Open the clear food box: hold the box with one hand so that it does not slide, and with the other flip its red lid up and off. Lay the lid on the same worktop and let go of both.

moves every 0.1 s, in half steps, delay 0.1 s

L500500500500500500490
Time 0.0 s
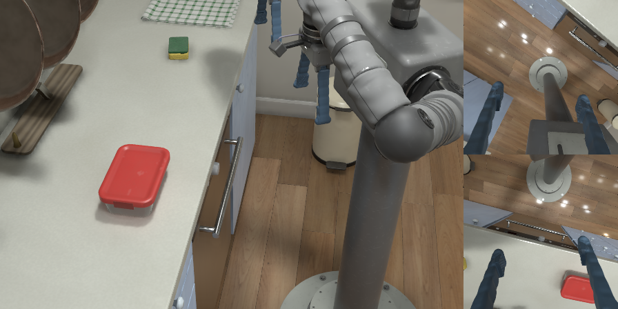C541 R524719614500600500525500403124e502685688 L545718539500600500474500597124e575680466

R490502497496506496500 L490502501502496502500
R475506492491516489500 L475504506506490506480
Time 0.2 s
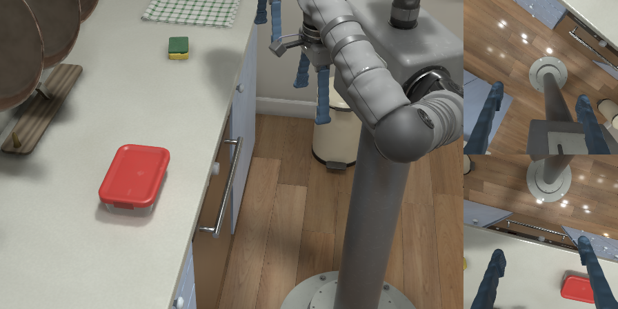C541 R524719614500600500525500403124e502685688 L545718539500600500474500597124e575680466

R455514487485528483500 L453510510509484511500
R437520483482534479500 L435514515513478513472
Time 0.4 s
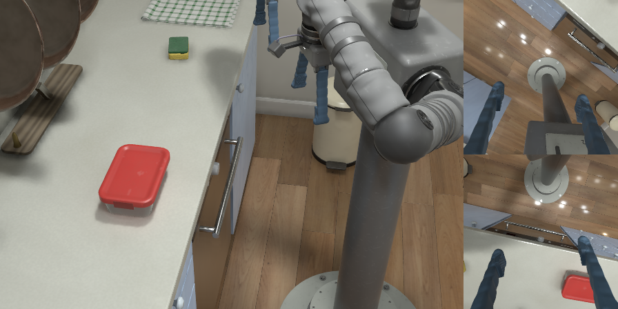C541 R522720613503600497521497402124e502687689 L543718539498600502472498596113e574681466

R425528480478538478500 L423520516515476515500
R419534478478540476500 L418522518515474517490
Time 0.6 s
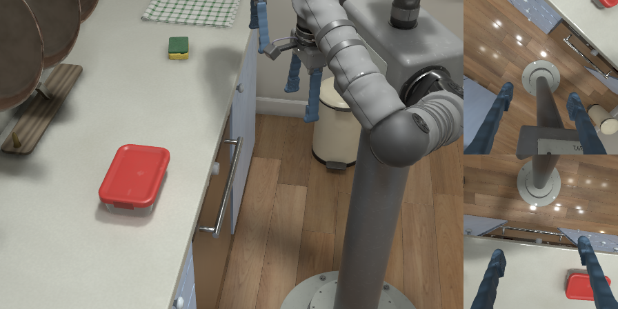C541 R518721612509599492512491401124e501691691 L538719540495600505466494594094e573682465

R419538480478542476500 L416526518515476517500
R419540480478542476500 L416528518515474517490
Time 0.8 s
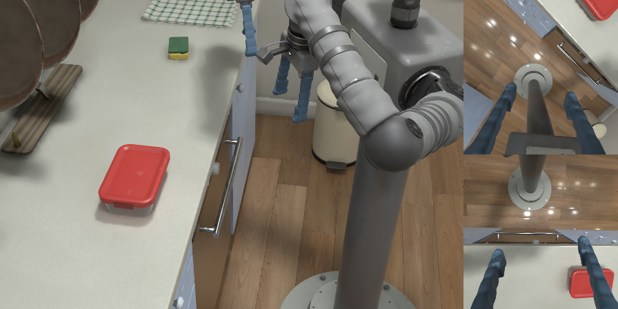C541 R511724610514598485500484401124e501696694 L531721542490599508460489591084e571685465

R419544480478542476500 L415530516515474517500
R419546480476540476500 L417532516515474517490
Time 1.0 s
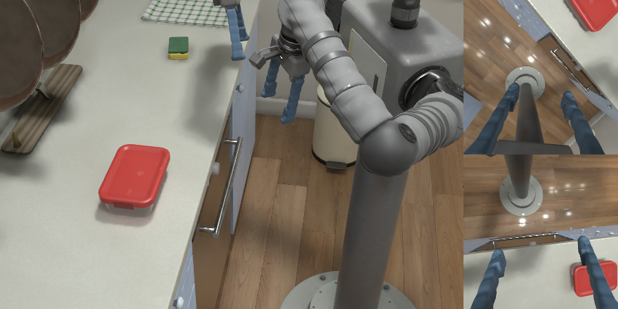C541 R505727608518596477488479403124e501702696 L525723543485598511455483588074e569688465

R421548482476540476500 L417532516515476517500
R423550482476540476500 L418534518515476517490
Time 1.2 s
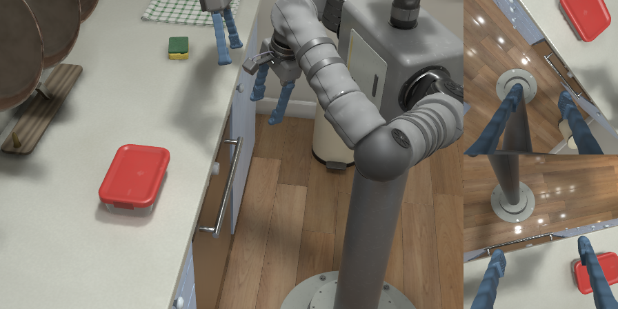C541 R499731607522593469476474406124e501707699 L518726544480597514450478584064e567691465

R425554482478542478500 L419536516515476517500
R425554482478542476500 L421538516515474517491
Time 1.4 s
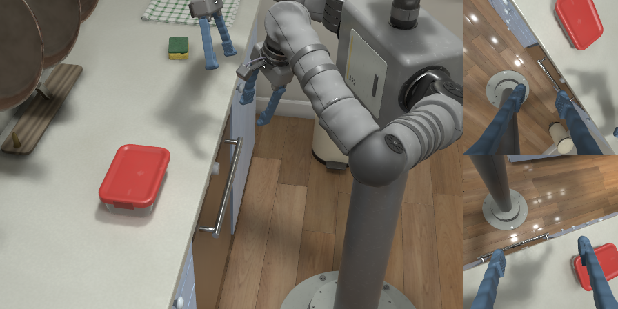C541 R493734605524589461465471411124e502712701 L512728545475596516446473580054e565694466

R425556482478542476500 L421538516515474517500e474556504
R427558482478542476500 L421540516515474517500
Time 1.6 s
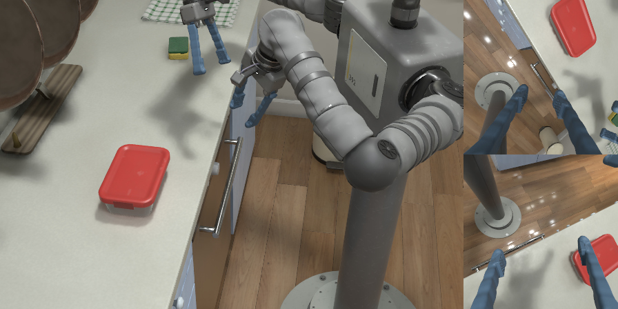C541 R487739604525585453453468418124e503717703 L506731547470594518442467575044e563698466

R427558482478542476500 L421542516515474517500
R429560483478542476500 L423544514515474517500
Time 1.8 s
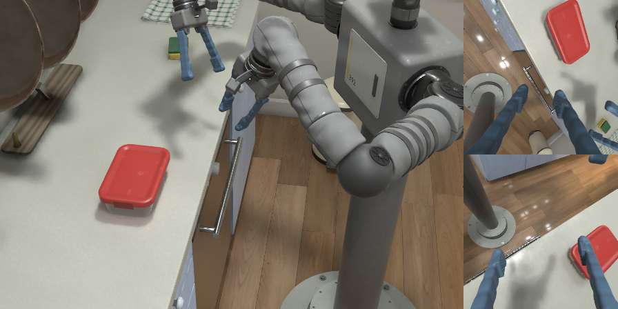C541 R482743602525580446442467425124e504721704 L500734548465592519438462569044e561702466

R431562483476540476500 L425544514515476519500
R431564483476542476500 L427546514515476519500
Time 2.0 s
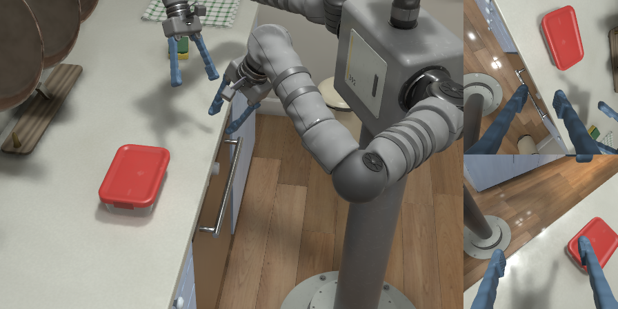C541 R476747601524575439432467434124e505725706 L494738549460589520435457563044e559706467

R433566483476542476500 L427548514515476517500
R435566483478542476500 L429550515515474517500
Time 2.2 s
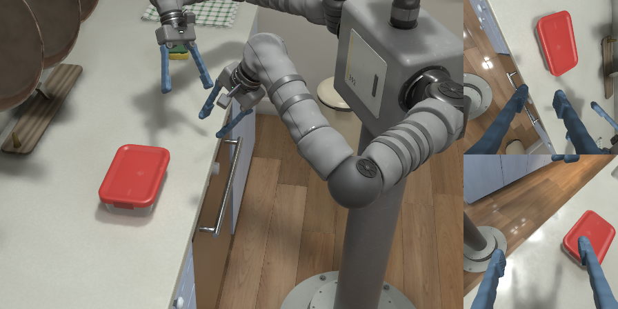C541 R471752600521570431424468444124e506729707 L488741550454586520434451557044e557710468

R437568481478542476500 L429552513515474517500
R437568481478542476500 L431556513515474517500
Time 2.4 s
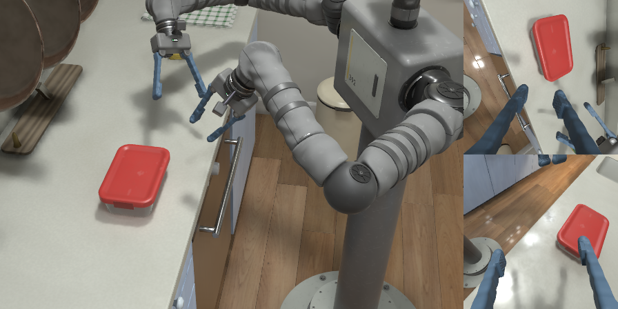C541 R466758598518564425416471454124e508733708 L482745551449584520432447550044e556714469

R439570481476542476500 L433558511515476517500
R441572481476542476500 L435560511515476517500
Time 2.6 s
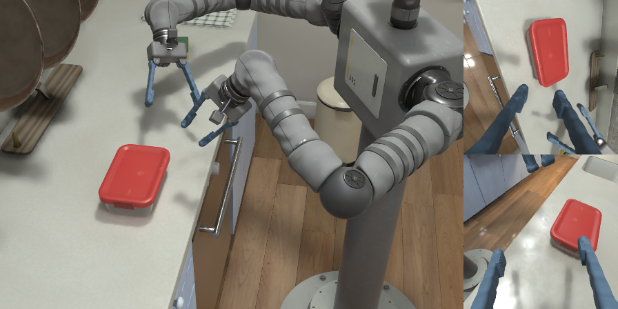C541 R461763597514558420410474466124e509737708 L477749552444581520431442544044e554719470

R443574480476542476500 L439562511515476517500
R447574480478542476500 L443564512515474517500
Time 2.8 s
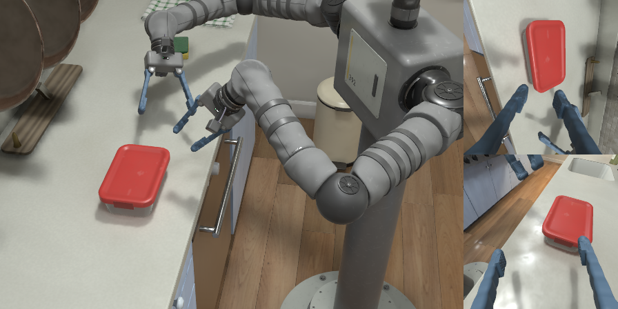C541 R457768595508552415405478477124e510741709 L472754553440577519431437537044e553723471

R450576478478542476500 L447568510515474517500e493580519
R454578478478542476500 L451570508515474517500e496576520
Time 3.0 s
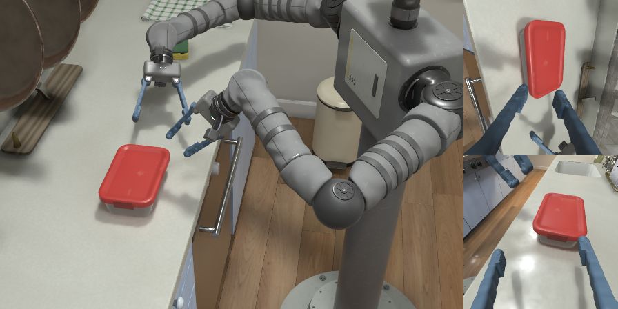C541 R453774594502547412402483489124e512746708 L467759554435574518432433530044e552728472

R459576479478540476500 L459568507515476517500e499560514
R469568482478538478500 L468562504515476517500e500518506
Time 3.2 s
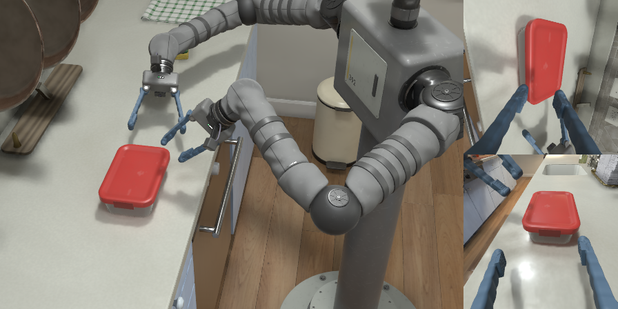C541 R449780592495542409401490501124e513750708 L464765555431570516433429522044e551735474

R479550488483530483500 L480546504511482515500e498490500
R488530493489520489500 Le498480498
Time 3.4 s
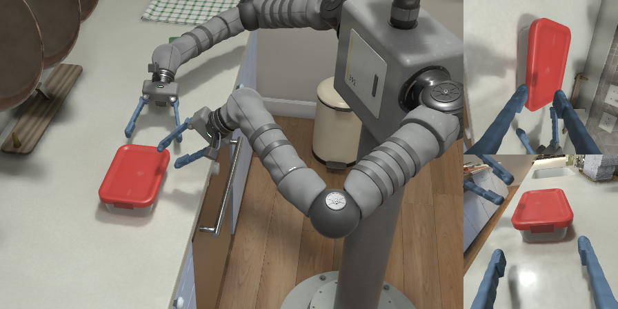C541 R446785590489537408401496511124e515754707 L461769555427567514435426515044e551738475

L496512500
hold
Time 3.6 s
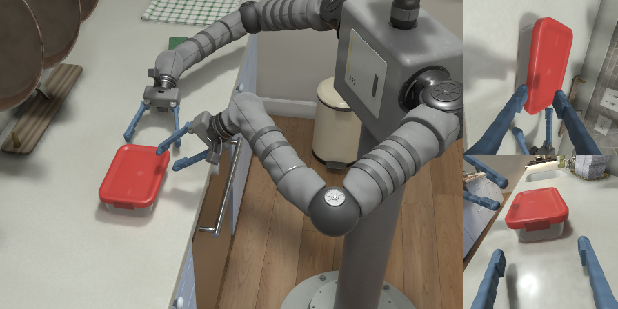C541 R446787590485534407401500516124e516757707 L460771555425564513437423512044e551736475

hold
hold
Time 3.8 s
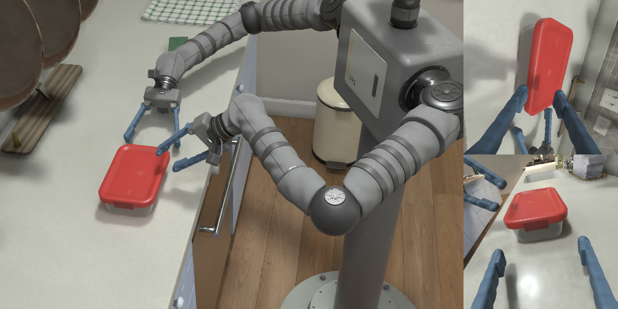C541 R445788590484534407402500517124e516758707 L460772555424564513437423512044e551736474

R498502494
R497508460 L498504500
R492516421 L498508500
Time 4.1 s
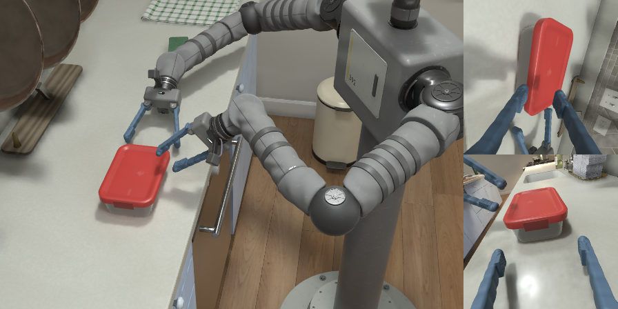C541 R445788589484534407402500517124e516758707 L460772555424564513437423512044e551735474

R488518397 L498512502e498496502
R486518393 L498514502e498492502
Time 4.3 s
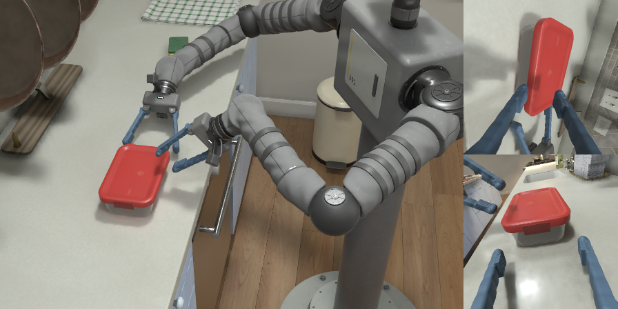C541 R445789583484534407401500517124e515759704 L460772555424564513437423512044e551736474

R485510407 L496512502e498490502
R488506425502500500476 L496514500e498494502
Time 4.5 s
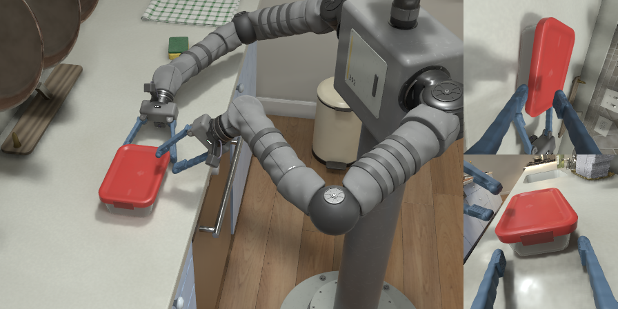C541 R444790575484534407401500517124e511761698 L460773555424564513437423512044e551735475

R492502451 L496512500e498496500
R496500472 L498514502e498496502
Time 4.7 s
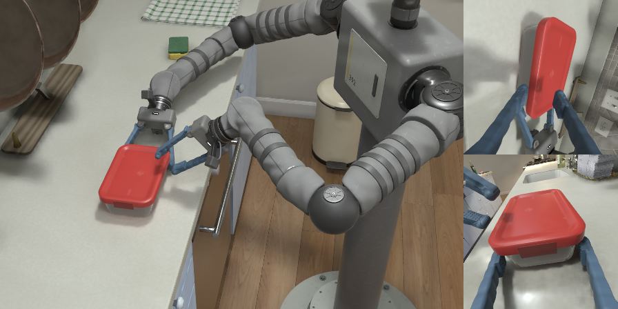C541 R443791569484534407401500517124e508762693 L459774555424564513437423512044e551735475

L498512502e498494502
L498512502e498494502
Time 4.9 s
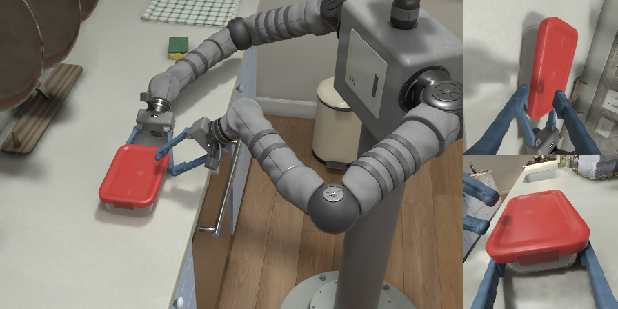C541 R442791567484535408401500517122e507762691 L459775555424564513437423512044e551734475

L498512502e498494502
R500502498 L498514500e498494502
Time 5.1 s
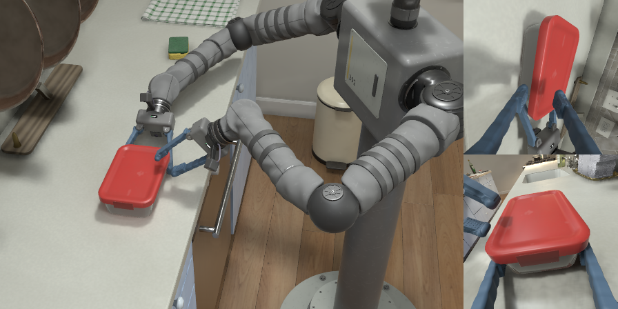C541 R442791567484535408401500517121e507762691 L459776555424564513437423512044e551734475

R498508500500500504500 L496514500e498494502
R498512500500500506500 L496514500e498494502
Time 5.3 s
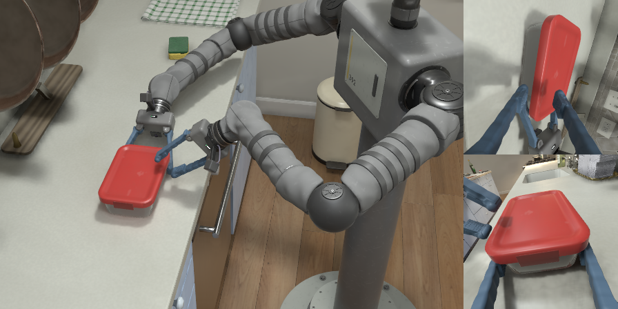C541 R442791567484535408401500517121e507762690 L459777555424564513437423512044e550733475

R500514500
hold
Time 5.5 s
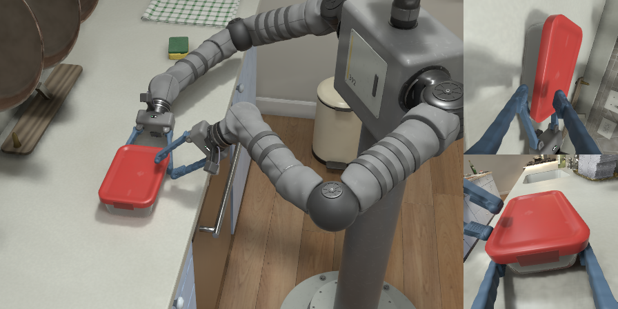C541 R442791567484534407401500517121e507763690 L458778555424564513437423512044e550733475

hold
hold
L490510501
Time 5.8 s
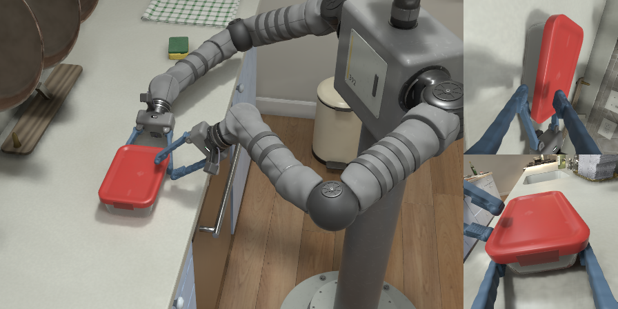C541 R442791567484533407401500517121e507763690 L458779555424564513437423512044e550733475

L482518503
L476524502
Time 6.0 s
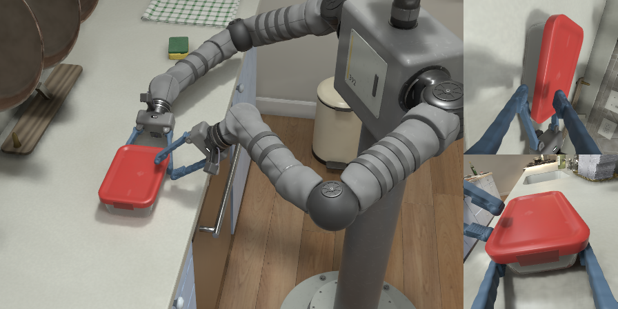C541 R442791567484533407401500517121e507763690 L458779555424564513437423512044e550733475

L478522502
L484516501
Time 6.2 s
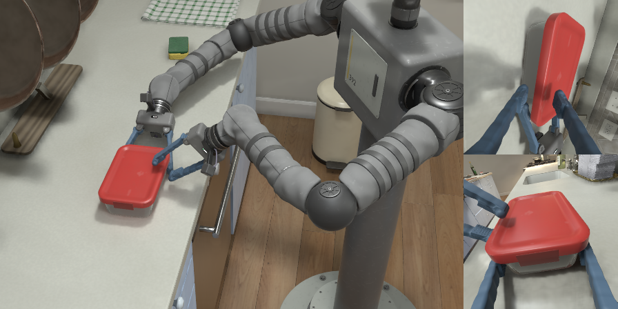C541 R442791567484533407401500517121e507763690 L456781556424564513437423512044e549734476

hold
hold
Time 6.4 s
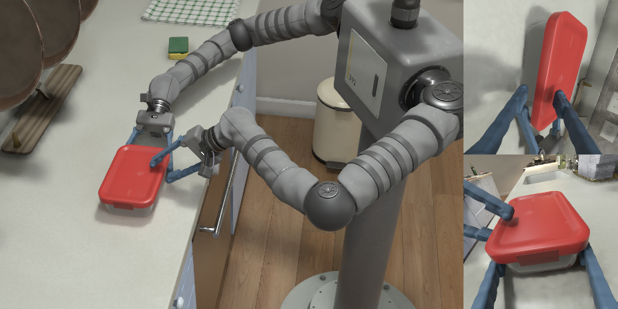C541 R442791567484533407401500517121e507763690 L455782556424564513437423512044e549735477

L498500500500500500468
hold
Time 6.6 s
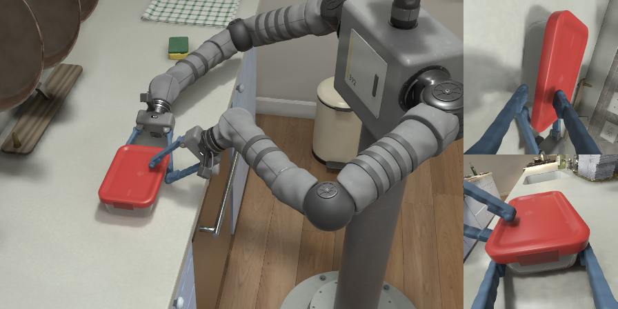C541 R442791567484533407401500517121e507763690 L455783556424564513437423512044e549735477

hold
hold
hold
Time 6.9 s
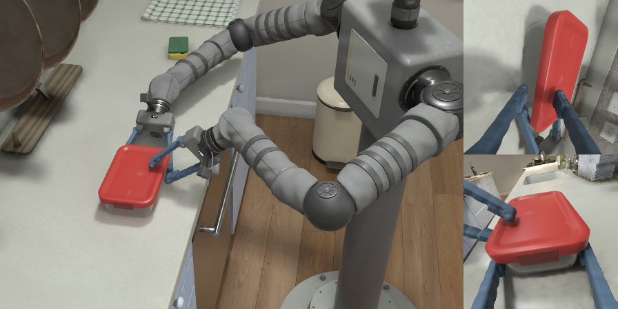C541 R442791567484533407401500517121e507763690 L454782556424564513437423512044e549735477

hold
hold
